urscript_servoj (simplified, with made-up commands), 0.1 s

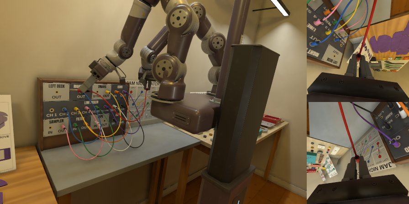R joints -54 26 8 111 129 -56 -44, 381 14 333, 46 -45 -76, 70 71 0, 12. L joints 23 -8 31 135 62 -24 -31, 326 392 333, 34 54 -77, -85 53 -1, 12. Torso joints 827. Base. Camera -372 647 456, 72 -66 -21, -65 -75 12
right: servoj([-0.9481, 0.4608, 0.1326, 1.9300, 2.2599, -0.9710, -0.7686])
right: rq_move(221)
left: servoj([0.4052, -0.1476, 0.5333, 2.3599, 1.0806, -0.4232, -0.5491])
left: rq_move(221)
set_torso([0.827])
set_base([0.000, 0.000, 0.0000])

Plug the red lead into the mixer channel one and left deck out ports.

right: servoj([-0.9982, 0.4974, 0.1194, 1.8769, 2.2087, -0.9310, -0.8414])
right: rq_move(254)
left: servoj([0.5466, -0.0981, 0.5468, 2.2706, 0.6185, -0.3183, -0.3665])
left: rq_move(254)
set_torso([0.829])
set_base([0.000, 0.000, -0.0006])
